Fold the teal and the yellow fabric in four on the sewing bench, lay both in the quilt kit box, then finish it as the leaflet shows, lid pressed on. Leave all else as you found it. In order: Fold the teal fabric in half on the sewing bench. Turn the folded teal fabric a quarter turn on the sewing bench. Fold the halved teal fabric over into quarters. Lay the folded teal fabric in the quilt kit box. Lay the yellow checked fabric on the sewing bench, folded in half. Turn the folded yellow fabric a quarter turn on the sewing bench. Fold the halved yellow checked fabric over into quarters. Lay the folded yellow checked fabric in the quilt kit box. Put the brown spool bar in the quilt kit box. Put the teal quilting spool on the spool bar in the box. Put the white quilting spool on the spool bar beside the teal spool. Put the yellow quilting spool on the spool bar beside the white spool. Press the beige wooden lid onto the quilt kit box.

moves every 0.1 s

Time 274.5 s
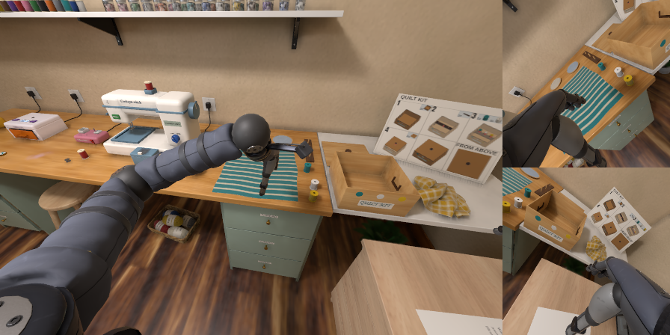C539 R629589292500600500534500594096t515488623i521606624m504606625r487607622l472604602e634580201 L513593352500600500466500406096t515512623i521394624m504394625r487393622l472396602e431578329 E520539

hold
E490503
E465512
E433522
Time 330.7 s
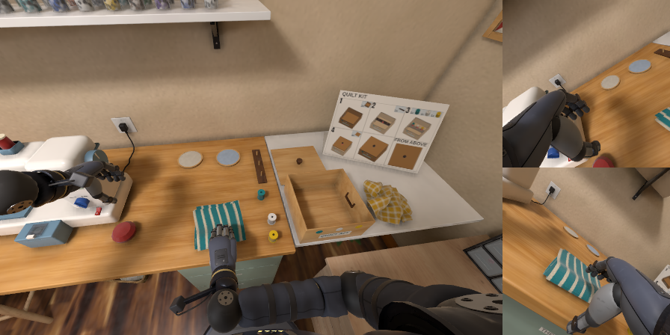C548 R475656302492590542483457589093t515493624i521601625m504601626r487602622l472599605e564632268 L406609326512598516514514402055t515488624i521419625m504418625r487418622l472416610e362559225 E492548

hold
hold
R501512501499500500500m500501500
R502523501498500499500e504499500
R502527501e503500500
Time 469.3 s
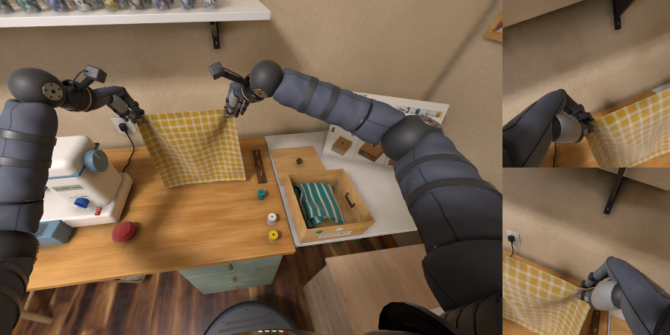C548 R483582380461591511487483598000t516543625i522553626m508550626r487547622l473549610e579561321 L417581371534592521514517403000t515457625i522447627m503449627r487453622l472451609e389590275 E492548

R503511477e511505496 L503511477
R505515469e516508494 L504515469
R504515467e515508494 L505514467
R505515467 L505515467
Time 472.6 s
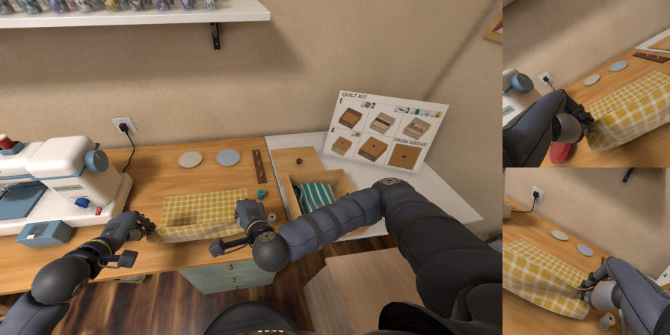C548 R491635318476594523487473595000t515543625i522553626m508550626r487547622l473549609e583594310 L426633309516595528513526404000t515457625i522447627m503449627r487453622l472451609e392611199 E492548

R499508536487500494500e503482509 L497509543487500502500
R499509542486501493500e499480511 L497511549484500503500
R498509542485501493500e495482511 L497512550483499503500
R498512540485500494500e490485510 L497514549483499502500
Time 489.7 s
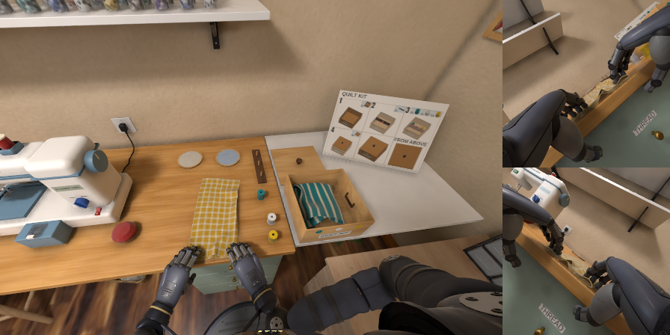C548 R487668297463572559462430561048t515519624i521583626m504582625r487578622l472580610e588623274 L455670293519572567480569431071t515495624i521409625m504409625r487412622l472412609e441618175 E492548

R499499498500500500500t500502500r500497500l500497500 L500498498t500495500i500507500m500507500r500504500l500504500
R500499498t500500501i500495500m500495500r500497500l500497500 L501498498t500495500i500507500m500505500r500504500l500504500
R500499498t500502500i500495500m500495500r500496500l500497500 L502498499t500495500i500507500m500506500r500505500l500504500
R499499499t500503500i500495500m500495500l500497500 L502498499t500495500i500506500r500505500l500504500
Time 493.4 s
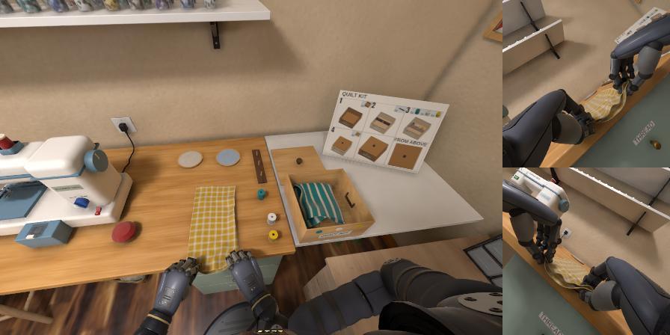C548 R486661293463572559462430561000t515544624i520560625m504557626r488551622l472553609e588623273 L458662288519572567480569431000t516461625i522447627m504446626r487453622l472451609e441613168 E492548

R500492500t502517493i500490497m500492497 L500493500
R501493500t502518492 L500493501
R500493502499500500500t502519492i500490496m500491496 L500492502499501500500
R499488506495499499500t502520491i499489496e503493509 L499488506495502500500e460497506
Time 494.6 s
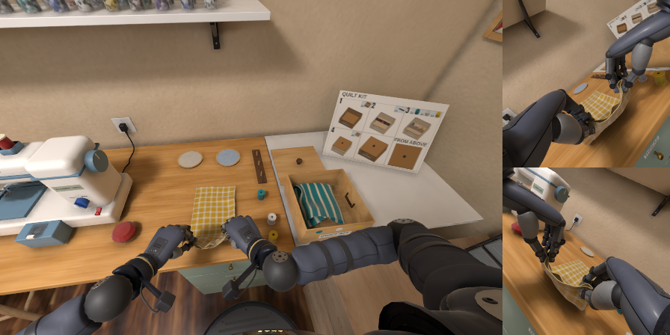C548 R484639307468592524451463579000t516547623i522560625m503555626r488551622l472553609e592610291 L456640302524592531475537410000t516461625i522447627m504447626r487453622l472451609e377599211 E492548

R496478531483497496500t503527485i498483493 L495478532483503498500
R495482538483498498500t503528485 L494481539483502497500
R495486542484498499500t504528484i499482493m502490495 L494485543484502497500
R495491540486499499500e497472522 L495489541487502497500
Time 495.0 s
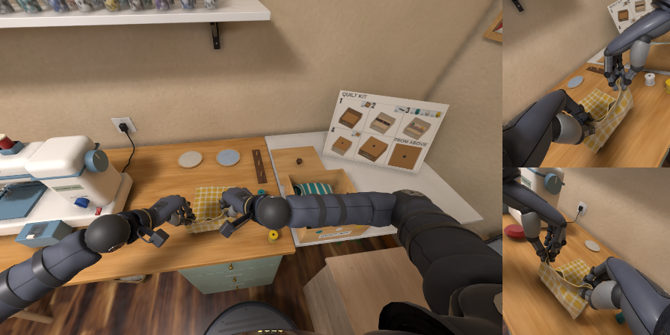C548 R482632322471596501448483583000t516547623i521561625m504555626r488551622l472553609e591597303 L453633318527596508473516405000t516461625i522447626m504447626r487453622l472451609e373594234 E492548

R496495531490499500500 L497493532491501497500
R498498515495500500500t503528484 L499497516495500498500
R500500503498500500500 L500498504
hold
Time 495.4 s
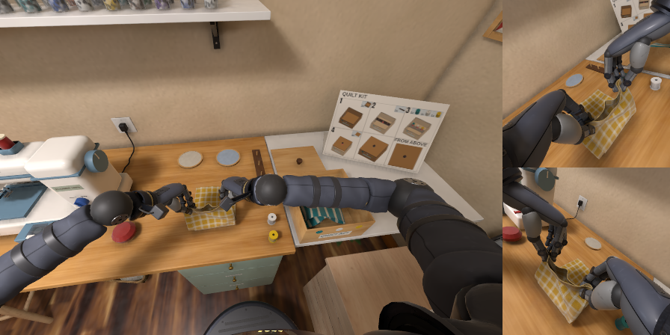C548 R481632328471595493447490584000t516547623i521561625m505555626r488551622l472553609e590592307 L453632324530596501473510404000t516461625i522447626m504447626r487453622l472451609e375594243 E492548

hold
hold
hold
hold
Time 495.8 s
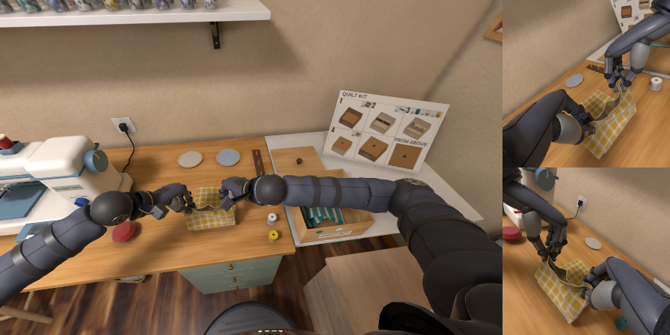C548 R481632328471595494447490584000t516547623i521561625m505555626r488551622l472553609e590592307 L453632324530595502473510404000t516461625i522447626m504447626r487453622l472451609e375594243 E492548

R500503510498501499500 L500504511498501501500
R499507521496502498500 L499508524495501501500
R498511531494502498500 L499512536493502501500
R499514535492502498500 L499514541492502501500
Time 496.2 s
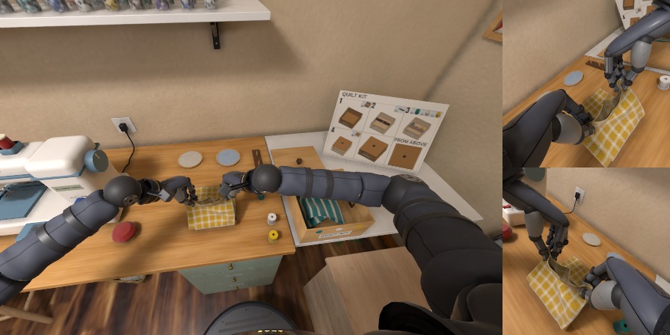C548 R481635337473596488449497586000t516547623i521561625m505555626r488551622l472553609e587591309 L452636334528596494470502404000t516461625i522447626m504447626r487453622l472451609e378596251 E492548

R499516536492503497500 L499516542492503501500
R499518535492503497500e483493510 L499518540492502501500
R498522534492502497500 L499521538491501502500
R498525535492501496500 L498525536491501503500
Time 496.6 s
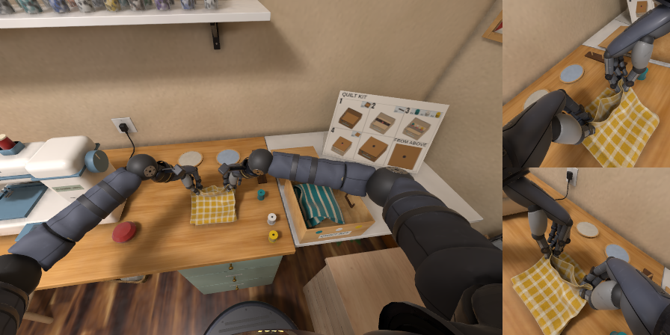C548 R480644352477595476452510587000t516547623i521561625m505555626r488551622l472553609e580589313 L452644351526594480468489406000t516461625i522447626m504447626r487453622l472451609e389599267 E492548

R497529533492500495500 L498529534491500503500
R497529531492500495500 L497530531492499504500
R498526526493500496500 L498526525493500503500
R499520520495500497500 L498520519495500503500
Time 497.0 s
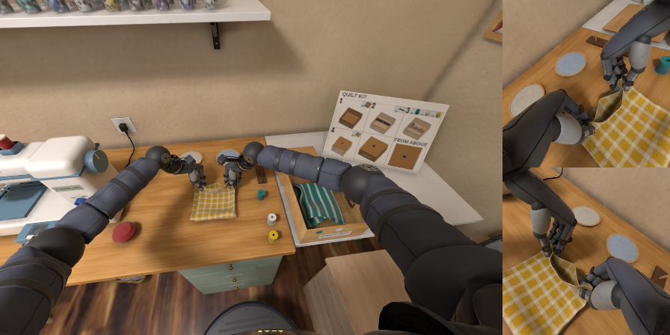C548 R479655363483592465452523585000t516547623i521561625m505555626r488551622l472553609e567590315 L451656362523592468468476408000t516461625i522447626m504447626r487453622l472451609e402599280 E492548

R500512511 L499512510497500502500
L499504503
hold
hold
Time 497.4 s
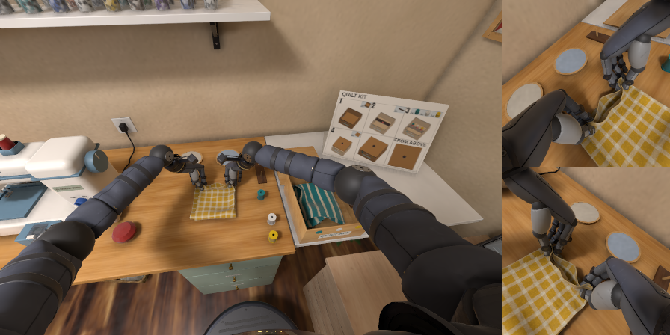C548 R479657365484592465453524585000t516547623i521561625m505555626r488551622l472553609e563591316 L450658364521592467468475409000t516461625i522447626m504447626r487453622l472451609e406599284 E492548

hold
Rt503525486i499483493m500491495r500501500l500501500 Lt503466483i497521490m500509495r500499500l500499500
Rt501510494i500490496m499498497r500506500l500506500 Lt501482492i498509496m500502498r500493500l498493501
Rt499490500i500500499m499507499r500511500l500509500 Lt500502498i499494499m500492499r499486500l499487501
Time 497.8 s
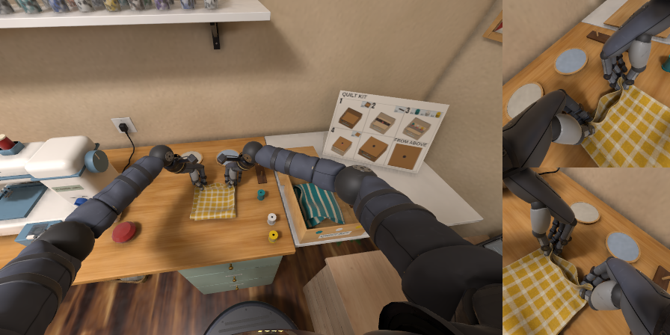C548 R479657365484592465453524585000t516547623i521561625m504555626r488553622l472555609e563590316 L450658364521592467468475409000t515461625i521446627m504446626r487451622l472449610e406599283 E492548

Rt499481502i500504500m500510500r500513500l500511500 Lt500511500i500489499m500489500r500484500l500486500
Rt499480502i500506500m501510500r500508500l500509500 Lt500513500i500487499m500489500
Ri500505501r500505500l500506500 Li500491499m500494500r501493500l501495499
Rt500496500i500501500m500502500 Lt500503500i500497500m500498500l501496499
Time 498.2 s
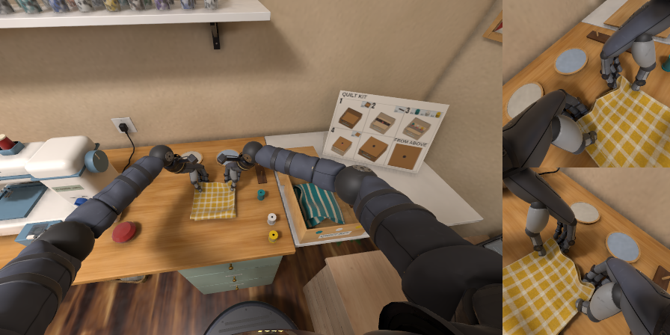C548 R479657365484592465453524585023t515528624i521566625m504566625r488565622l472567609e563590316 L450658364521592467468475409023t515472624i521434625m504434625r487435622l472435610e406599283 E492548

Rr500501500 Li500501500r500499500
Rm500499500 Lm500501500l500498500
Rm500499500 Li500501500
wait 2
R499499509503500500500i500501500m500501500l500501500 L499499509504500500500i500499500m500499500r500499500
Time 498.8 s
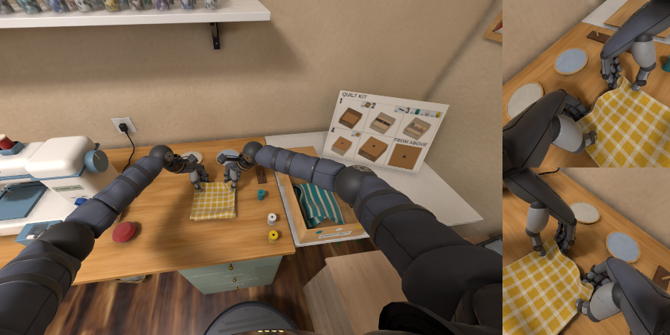C548 R479657365484592465453524585023t515528624i521565625m504565625r488566622l472568609e563591316 L450658364521592468468475408022t515472624i521435625m504435625r487434622l472432609e406599283 E492548

R498498518508500501500t500499500r500501500 L497498519508500501500t500501500l500499500
R497492522511500502500 L496492522511500502500
R498486520513500502500 L496487520513500502500
R500480515512500501500 L496481513512500502500
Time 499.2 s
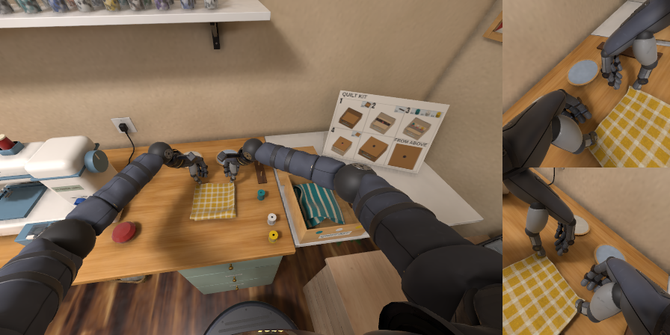C548 R478653375482596480452509587024t515527624i521566625m504566625r488567622l472569609e562589316 L448654374519597483469490406024t515473625i521434625m504434625r487433622l472431609e406598284 E492548

R502480508510500501500e512491503 L497480507510500501500
R502487503506501501500 L498487503506500500500
L500496500
R500501500500500500500 L500500500
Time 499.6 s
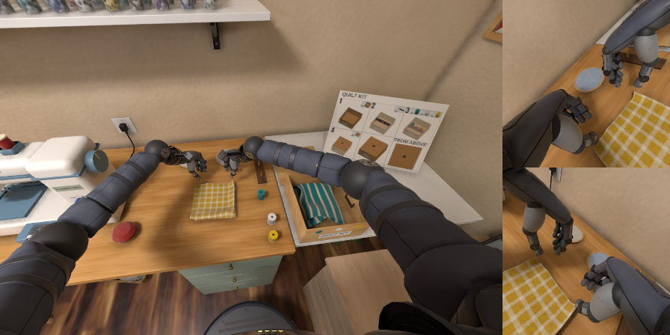C548 R479649376481597487453502588025t515527624i521566625m504566625r488567622l472569609e565587317 L448649375518598490469496405024t515473625i521434625m504434625r487433622l472431609e403598283 E492548

hold
hold
R497497493500502499500t500499500i500502500m500502500r500502500l500502500 L491492492501497500500t500501500i500499500m500498500r500498500l500499500
R493495486500503497500t500496500i500505500m500505500r500504500l500505500 L481485484501494500500t500503500i500497500m500496500r500496500l500497500
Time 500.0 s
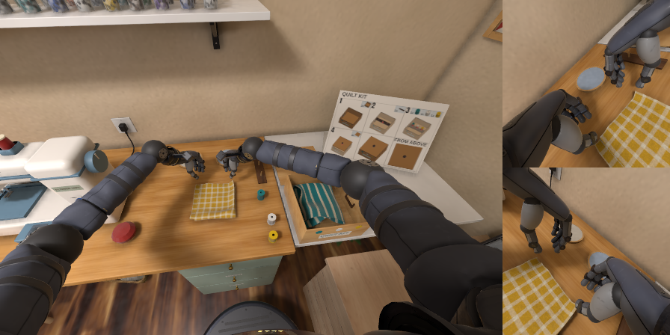C548 R478649375482597487453503588025t515527624i521567625m504567625r488567622l472569609e565587317 L446648374519598491470497405024t515473625i521434625m504433625r487433622l472431609e401598281 E492548

R490493479500504496500 L472479477501492500500i500497500m500497500r500497500l500497500e466493475
R488492476501505495500t500496500i500504500m500504500r500504500l500504500 L469477473501491500500t500504500i500496500m500497500r500497500l500496500
R488492476501506495500t500496500i500503500m500503500r500504500l500504500 L467476472500491500500m500498500r500498500
R488492476500506495500t500495500i500504500m500504500r500504500l500504500 L468475472500491499500t500504500i500497500m500497500r500497500l500496500
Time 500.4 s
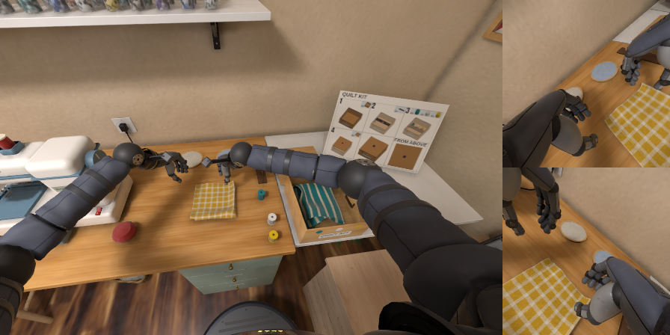C548 R473645365488599490461505592036t515521624i521573625m504573625r488573622l472575609e564587317 L432638362520598495484498401033t515477624i521429625m504429625r487428622l472426609e387594269 E492548

R490494476500506495500t500495500i500504500m500504500r500504500l500504500 L469474472501491499500i500497500m500497500r500497500
R490496475500506495500t500496500i500504500m500504500r500504500l500504500 L470475470501491500500t500504500i500497500m500496500r500497500l500497500
R491498473501506495500t500496500i500504500m500504500r500504500l500504500e489500501 L472474468502491501500t500503500i500497500r500497500l500497500
R491500469501507496500t500496500i500504500m500504500r500504500l501504500e488502500 L474474467503492501500t500503500i500497500m500497500r500497500l500497500
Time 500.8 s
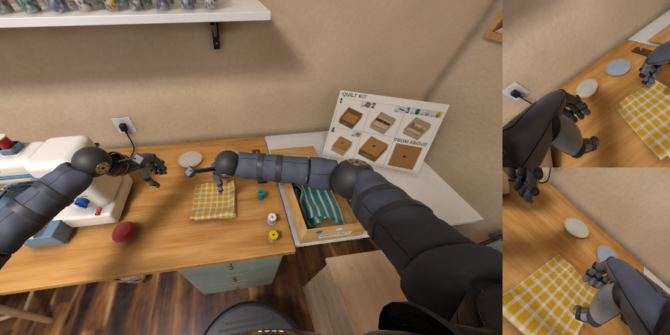C548 R469644354494599492470506595047t515516624i521578625m504578625r488578622l472581609e560587318 L420626349519598501498502400041t515481624i521425625m504425625r487425622l472422609e375588255 E492548

R492503466501508496500t500496500i500504500m500504500r500504500l501503500e487506498 L476473466504493502500t500504500i500496500m500497500r500496500l500496500
R492506464501509496500t500496500i500503500m500503500r500503500l500503500e485509496 L477473464505493503500m500497500
R493509464502509497500t500496500i500503500m500503500r500503500l500503500e484511494 L478473463505493503500t500504500i500496500m500496500r500496500l500496500
R494509465502509497500i500503500m500503500r500503500l500503500e483512493 L480473463505493503500t500503500
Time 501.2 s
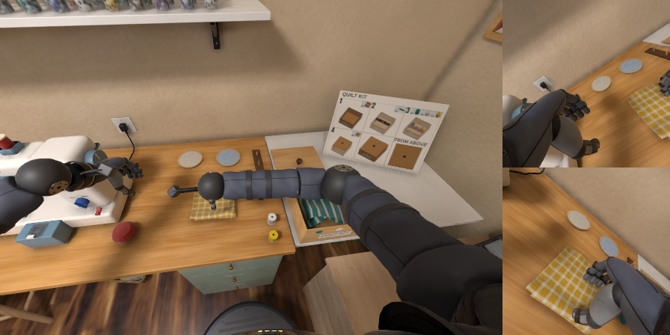C548 R467647339498600495484505599056t515511624i521582625m504582625r488582622l472585609e554591316 L410615335515598511508509401049t515485625i521421625m504421625r487420622l472418609e366576237 E492548

R496509469502508497500t500497500i500503500m500503500r500503500l500503500e484512493 L483477468504494502500t500503500i500497500m500497500r500497500l500497500
R497506476501506497500e487509495 L488483475503495502500
R499504487 L493491487
R500501497500501499500 Lt500501500
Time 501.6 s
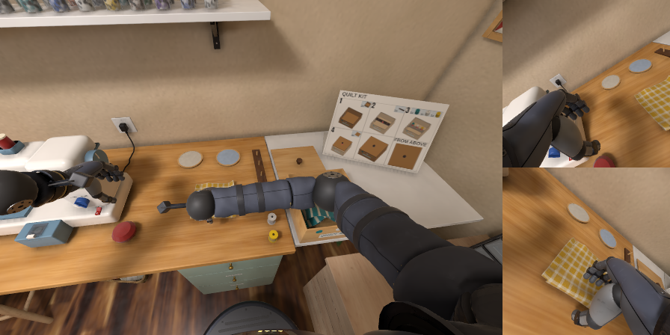C548 R466648331500600497491503600060t515509624i521584625m504584625r487585622l472587609e549594314 L405609326511598516514514402053t515487625i521419625m504419625r487418622l472416609e363562225 E492548

hold
hold
R500512500
R500524499
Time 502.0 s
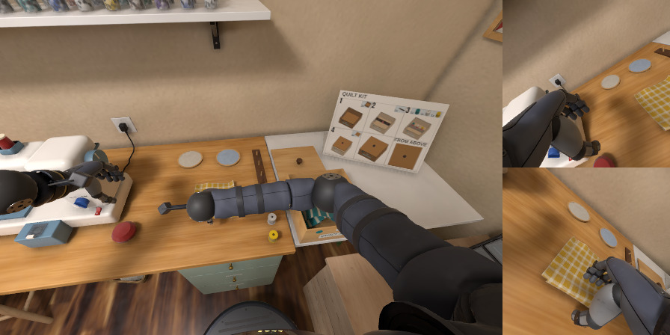C548 R466652331501600497491504600060t515509624i521584625m504584625r487585622l472587609e549595313 L405609326512598515514514402054t515488625i521419625m504419625r487418622l472416609e363562225 E492548

R500528499
R500525498
R502518489e501507495
R504511477500499501500e503507495
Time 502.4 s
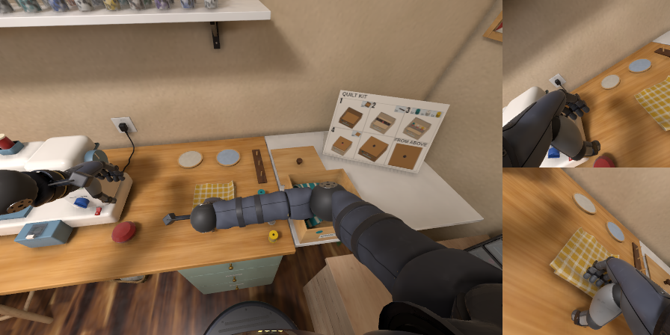C548 R466661328500600497491503600061t515509624i521585625m504585625r487585622l472587609e548600310 L405609326512598515514514402054t515488625i521419625m504419625r487418622l472416609e363562224 E492548

R506504466e505508494
R507504458499499500500e503511493
R507503455499498499500e501512492
R507503456i500498501m500498501e500512491
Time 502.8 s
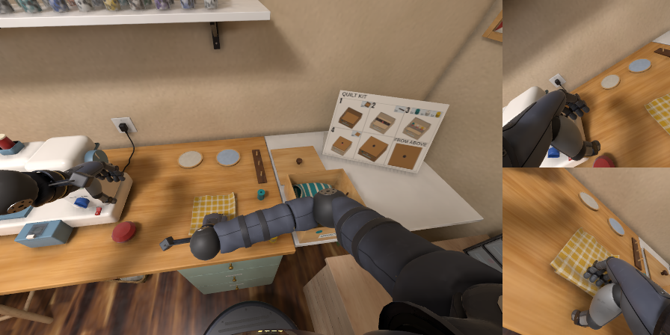C548 R468661312500600498489502599062t515509624i521586625m504586625r487585622l472587609e549603308 L405609326512598515514514402054t515488625i521419625m504419625r487418622l472416609e363562225 E492548

R506504459e499511491
R505505465500499500500t500502500i500499500m500500501r500498500l500498500
R504507476506499500500t501506500i500497500m500499500r500496500l500495500
R503508486512499501500t500502500i500498500m500496500r500499500l500498500
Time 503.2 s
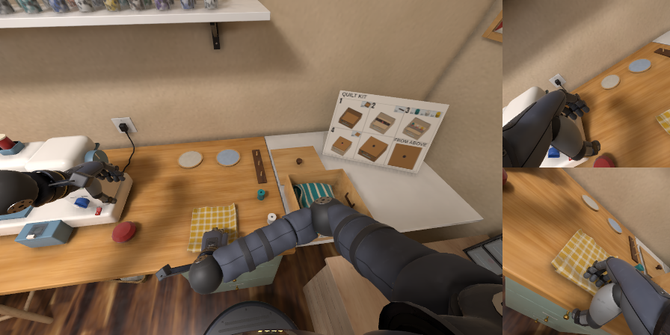C548 R470662301499600503488497599061t515511624i521586626m504587625r488583622l472585609e548607305 L405609326512598515514514402054t515488625i521419625m504419625r487418622l472416609e362562225 E492548

R503508490516499502500t500504500m500498500r500498500l500498500
R502508491517499502500t501510499i500494500m500496500
R502508493518499502500t500501500i500500499m500499500
R501508494518499502500t500506500i500496500m500497500r500498500l500499500e495516483
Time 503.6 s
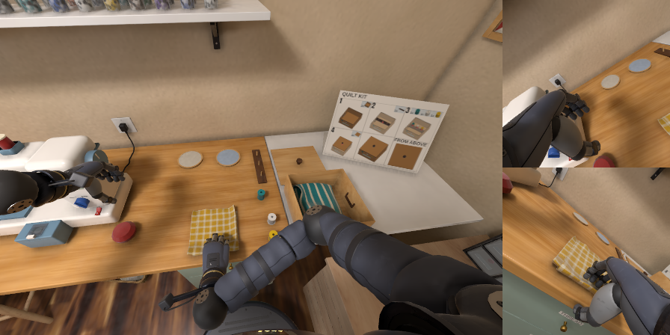C548 R470664298496596528487472595052t515518624i521584625m504586625r488581622l472583609e544611301 L405609326512598515514514402054t515488625i521419625m504419625r487418622l472416609e363562225 E492548

R501508494518500503500t499494501m500495501r500501500l500501500e500522476
R502508493518500503500i500496500m500495500e502524472
R502508493519500502500i500496500m500494500e503523471
R502508493519500502500t500499500m500495500r500499500e502521471
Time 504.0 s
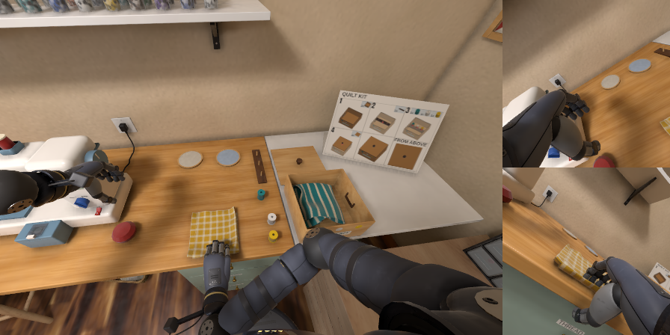C548 R471667297492583556488444582055t514513625i521583625m504583625r487582622l472584609e545620290 L405609326512598515514514402054t515488625i521419625m504419625r487418622l472416609e362562225 E492548

R501508493517500502500t501506499i500498500m500499500r500496500l500496500e502518473
R501507494514500502500t501503500i500497500m500496500r500497500l500497500e502514477
R501503495508500501500t501505500i500496500m500497500r500495500l500495500e503510484
R501501497t501513498i500490499m500493499e504506490
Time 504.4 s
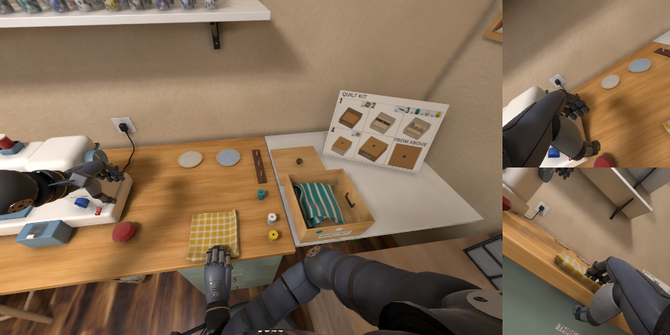C548 R471667295490572569490430571049t515518624i521581625m504582626r487578622l472579609e545626281 L405609326512598515514514402054t515488625i521419625m504419625r487418622l472416609e363562225 E492548

R501500498t500502500i500495500l500497500e505504493
R501499498t499502500i500495500m500494500r500495499l500496500e505504494
R501499497t499498501i500501500m500495500e505504493
R501498497t500503500i500501500m500495500r500495500l500495500e505504493
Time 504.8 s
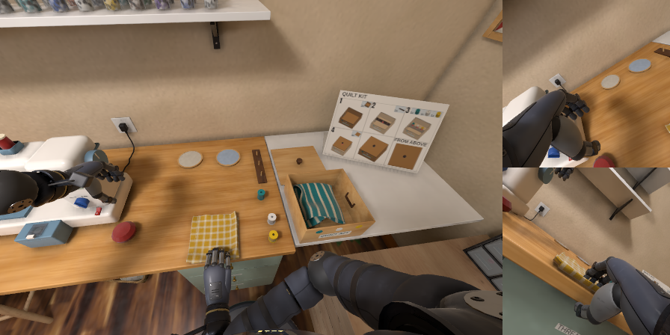C548 R471667294490572569490431571041t515522624i521579625m504577626r487574621l472575609e547628278 L405609326512598515514514402054t515488625i521419625m504419625r487418622l472416609e363562224 E492548

R501498498t500503500m500494500r500495500l500496500e505503493
R501498498t500504500m500494500r500495500l500495500e505503493
R501498498t500503500m500494500r500495500l500496500e505503493
R501498498t500503500m500494499r500495500l500495500e505504494
